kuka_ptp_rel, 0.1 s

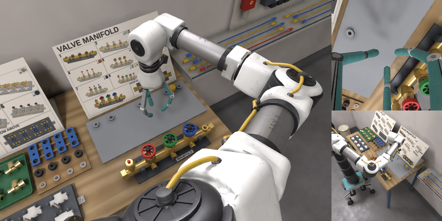R joints 49 61 -53 97 -109 93 22, 484 -324 107, -1 0 -100, -99 -12 1, 39, tips 0 -26 199, 23 13 200, -22 14 200. Torso joints 511. Base. Camera 10 -193 769, 55 -20 -81, -38 -92 -3

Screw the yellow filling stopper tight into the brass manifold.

PTP_REL {A1 1.27, A2 -1.36, A3 -0.58, A4 -4.98, A5 -0.59, A6 -0.42, A7 -8.20}
GRIP(39.2)
